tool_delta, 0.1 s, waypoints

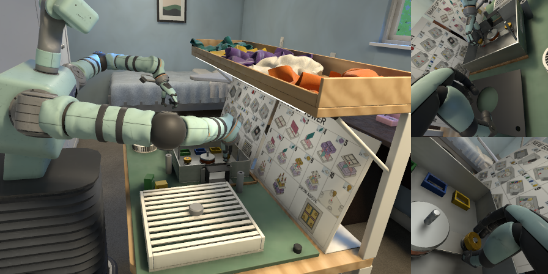R 100 470 998, 5 98 17, 22 -17 96, 33, tips 12 16 104, 17 62 106, 4 62 105. L -146 375 1270, 1 100 0, -82 0 57, 19, tips 14 -17 90, 14 -61 92, 5 -36 62. Base. Camera 521, 2 37 93, 100 -4 0

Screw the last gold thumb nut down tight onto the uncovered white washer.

R501500501499505476501t499500500m500500500 L499501501500500500501t499500500i501500500m500500500 B500500500
